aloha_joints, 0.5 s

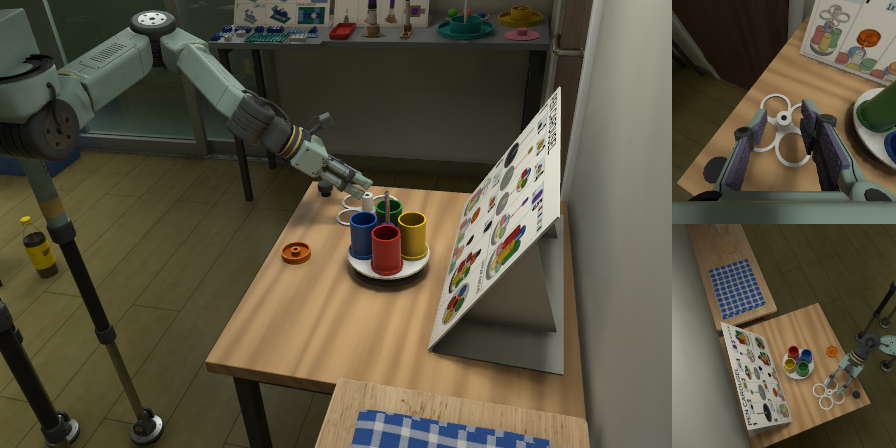R joints -76 98 101 130 142 63 -86, 767 125 78, 74 18 -65, 24 -97 1, 43. Torso joints 618. Camera 822 -896 662, -8 83 -56, 100 5 -7
[-1.326, 1.713, 1.758, 2.260, 2.475, 1.108, -1.497, 0.36, 0.618]

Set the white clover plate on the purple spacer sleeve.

[-1.284, 1.669, 1.825, 2.200, 2.548, 1.089, -1.509, 0.36, 0.619]
